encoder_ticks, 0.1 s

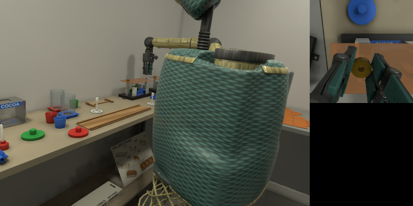R joints 125 45 56 82 -65 -87 -152, 836 -374 194, -1 0 -100, 0 100 0, 27. Torso joints 539. Base. Camera -460 670 404, 72 -64 -26, -64 -76 10
3468,2565,2686,2976,1306,1057,319,27,539,0,0,2048

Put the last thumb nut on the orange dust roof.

3448,2569,2687,2936,1293,1056,218,0,540,0,0,2048
